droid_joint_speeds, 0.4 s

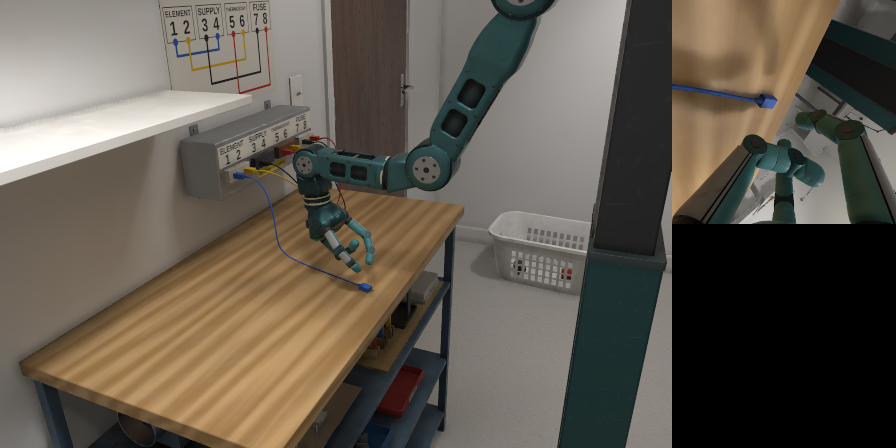R joints 0 19 74 2 -100 -165, 371 31 59, -71 19 -68, -66 17 73, 34, tips 0 30 106, 20 12 153, -20 12 152. Torso joints 815. Base. Camera -57 1010 603, 40 -83 -39, -90 -43 -4

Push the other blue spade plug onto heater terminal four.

[0.00, 0.00, -0.14, -0.08, 0.16, 0.08, 0.77, 0.000, 0.000, 0.000, 0.000, 0.000, 0.000, 0.000, 0.000, 0.000, 0.000, 0.000, 0.000, 0.000]
